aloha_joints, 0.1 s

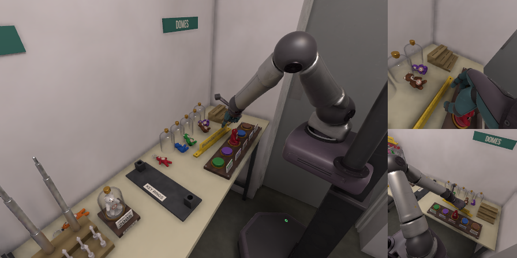R joints -70 52 -53 120 -14 15 126, 494 67 970, 35 9 -93, 30 -95 2, 24, tips 15 20 124, 15 74 125, 6 43 75, -10 40 66, -21 39 59. Torso joints 778. Base. Camera -43 797 1499, 62 -57 -54, -68 -73 0
[-1.217, 0.911, -0.923, 2.094, -0.238, 0.253, 2.201, 0.25, 0.015, 0.020, 0.124, 0.015, 0.074, 0.125, 0.006, 0.043, 0.075, -0.010, 0.040, 0.066, -0.021, 0.039, 0.059, 0.778, 0.000, 0.000, 0.000]

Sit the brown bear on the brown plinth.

[-0.947, 0.938, -0.746, 1.776, -0.256, 0.479, 2.065, 0.25, 0.015, 0.020, 0.124, 0.015, 0.074, 0.125, 0.006, 0.043, 0.074, -0.010, 0.040, 0.066, -0.021, 0.039, 0.059, 0.777, 0.000, 0.000, 0.000]
